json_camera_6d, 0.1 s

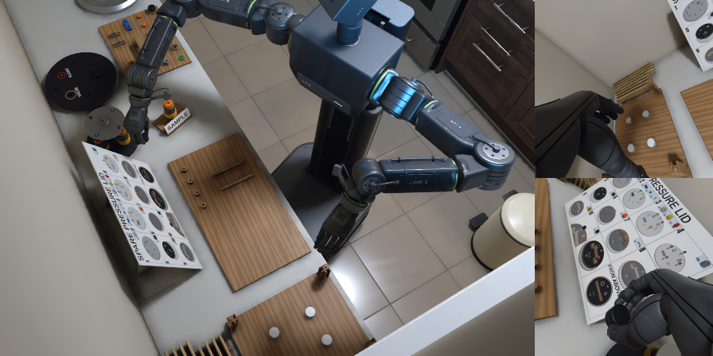R -390 -131 1615, -2 47 88, -32 83 -45, 22, tips 13 22 104, 20 57 105, 5 56 105, -9 35 47, -18 35 43. L 157 138 1288, -2 47 88, 63 -68 37, 81, tips 13 10 103, 18 -89 104, 3 -90 105, -11 -90 102, -24 -88 86. Base. Camera 1515, 2 -47 -88
{"right": {"position": [-0.390, -0.131, 1.615], "rotation": [0.946, 0.292, -0.141, -0.323, 0.831, -0.453], "gripper": 0.022, "thumb": [0.013, 0.022, 0.104], "index": [0.020, 0.057, 0.105], "middle": [0.005, 0.056, 0.105], "ring": [-0.009, 0.035, 0.047], "little": [-0.018, 0.035, 0.043]}, "left": {"position": [0.157, 0.138, 1.288], "rotation": [-0.774, -0.566, 0.284, 0.633, -0.679, 0.372], "gripper": 0.081, "thumb": [0.013, 0.010, 0.103], "index": [0.018, -0.089, 0.104], "middle": [0.003, -0.090, 0.105], "ring": [-0.011, -0.090, 0.102], "little": [-0.024, -0.088, 0.086]}, "base": [0.000, 0.000, 0.000]}

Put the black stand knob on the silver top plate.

{"right": {"position": [-0.461, -0.169, 1.619], "rotation": [0.909, 0.377, -0.178, -0.416, 0.797, -0.438], "gripper": 0.007, "thumb": [0.014, 0.036, 0.100], "index": [0.019, 0.049, 0.104], "middle": [0.005, 0.051, 0.103], "ring": [-0.009, 0.036, 0.047], "little": [-0.018, 0.034, 0.043]}, "left": {"position": [0.157, 0.138, 1.288], "rotation": [-0.774, -0.566, 0.284, 0.633, -0.679, 0.372], "gripper": 0.081, "thumb": [0.013, 0.010, 0.103], "index": [0.018, -0.089, 0.104], "middle": [0.003, -0.090, 0.105], "ring": [-0.011, -0.090, 0.102], "little": [-0.024, -0.088, 0.086]}, "base": [0.000, 0.000, 0.000]}
